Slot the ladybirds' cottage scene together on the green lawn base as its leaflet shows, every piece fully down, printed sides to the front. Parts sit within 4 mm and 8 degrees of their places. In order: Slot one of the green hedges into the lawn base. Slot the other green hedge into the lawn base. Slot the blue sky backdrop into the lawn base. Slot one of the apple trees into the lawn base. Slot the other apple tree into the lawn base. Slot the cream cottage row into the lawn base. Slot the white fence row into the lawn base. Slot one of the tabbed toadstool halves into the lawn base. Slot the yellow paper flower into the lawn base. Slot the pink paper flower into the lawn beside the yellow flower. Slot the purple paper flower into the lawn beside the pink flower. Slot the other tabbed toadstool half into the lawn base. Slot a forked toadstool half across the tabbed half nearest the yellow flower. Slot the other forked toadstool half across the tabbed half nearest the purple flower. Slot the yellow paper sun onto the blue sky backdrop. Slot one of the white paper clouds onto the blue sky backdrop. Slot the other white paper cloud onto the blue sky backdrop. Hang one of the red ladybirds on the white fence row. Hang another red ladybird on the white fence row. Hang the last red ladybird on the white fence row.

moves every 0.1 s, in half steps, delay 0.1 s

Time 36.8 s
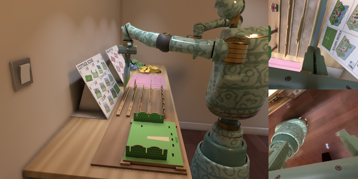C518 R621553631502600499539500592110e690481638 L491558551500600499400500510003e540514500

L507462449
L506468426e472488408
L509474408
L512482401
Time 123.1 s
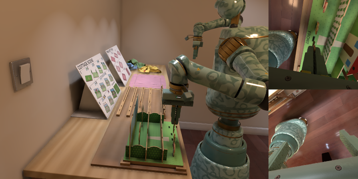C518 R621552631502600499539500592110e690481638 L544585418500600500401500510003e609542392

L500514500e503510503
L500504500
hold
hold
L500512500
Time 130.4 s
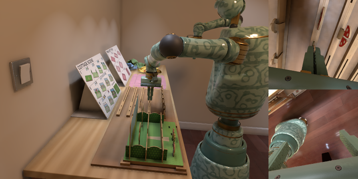C518 R621552631502600500539500592110e690481638 L527595506500600500400500509003e537512441

hold
hold
hold
L500488500
L500474500
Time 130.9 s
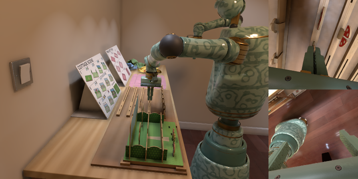C518 R621552631502600499539500592110e690481638 L527595506500600500400500510003e537512441

L501456498
L503442493
L507440473
L512444451
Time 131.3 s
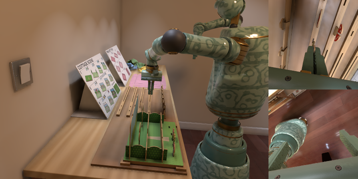C518 R621553631502600499539500592110e690481638 L527585505500600500400500510003e538508439

L517456429
L521468411
L522480403
L523486401
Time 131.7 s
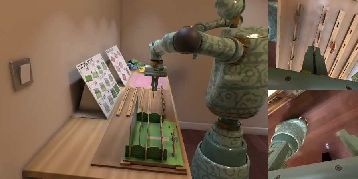C518 R621552631502600499539500592110e690481638 L530576489500600500400499510003e547505423

L523490401
L523494401
L525494402
L525494400
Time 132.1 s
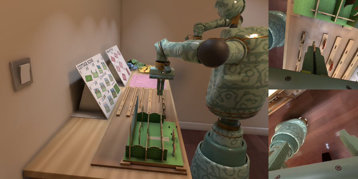C518 R621552631502600499539500592110e690481638 L535573467500600501400500510003e563512404

L524494399
L523496401
L523504401e588556477
L524512404e587556485
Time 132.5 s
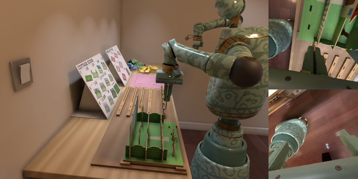C518 R621552631502600499539500592110e690481638 L540572446499600501400499510003e585524393

L521524415e577548492
L516538433e559538499
L509550458e540536504
L504554480e521530507
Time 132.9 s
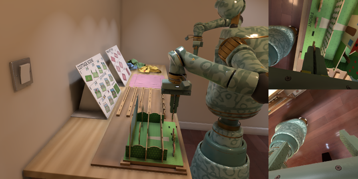C518 R621552631502600499539500592110e690481638 L544579429500600500400500509003e602536390

L501544492
L501528498
L502514501
hold
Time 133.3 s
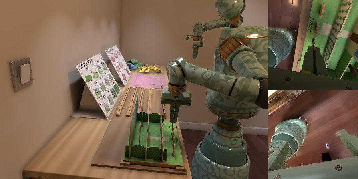C518 R621552631502600500539500592110e690481638 L544587428500600500400500509003e605540391

L500498500500502500500
hold
L501500498
L501502498
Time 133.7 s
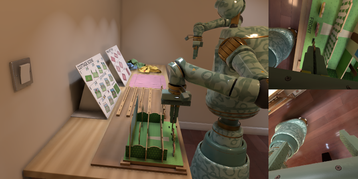C518 R621552631502600500539500592110e690481638 L544587428500600500401500510003e606540391

L500512500
L498520499
L498516499e503514503
L498508499
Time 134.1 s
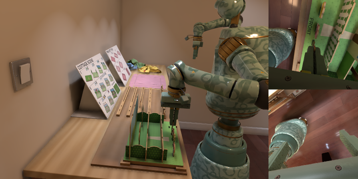C518 R621552631502600500539500592110e690481638 L544590428500600500401500510003e606541392

L500504500
L504502500
hold
L504502500
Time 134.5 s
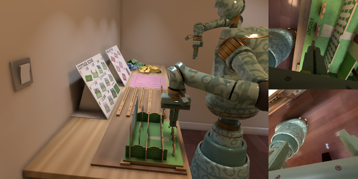C518 R621552631502600500539500592110e690481638 L544591428500600500401500510003e606543392

L502502501
L500502500
L498502499
hold
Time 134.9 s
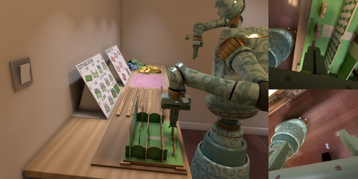C518 R621552631502600500539500592110e690481638 L544592428500600500401500510003e606543392

hold
hold
L500506500
L500510500
L501510498
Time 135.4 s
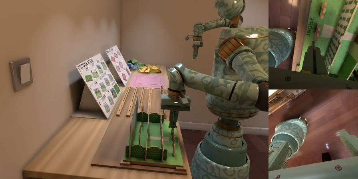C518 R621552631502600500539500592110e690481638 L544593428500600500401500510003e606543392

L503508499
hold
hold
L500500500500500500514
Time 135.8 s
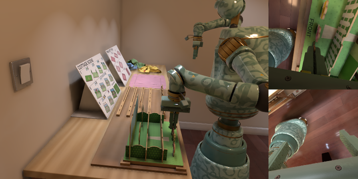C518 R621552631502600499539500592110e690481638 L544594428500600500401500510003e607544392

hold
hold
hold
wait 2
L500488500
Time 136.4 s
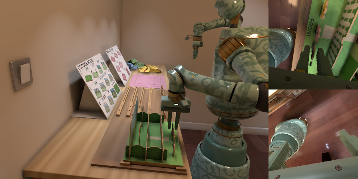C518 R621552631502600500539500592110e690481638 L544594428500600500401500510017e607544392

L500472500e496492498
L498456506e492484494
L494446513e480470491
L485450535e458458491
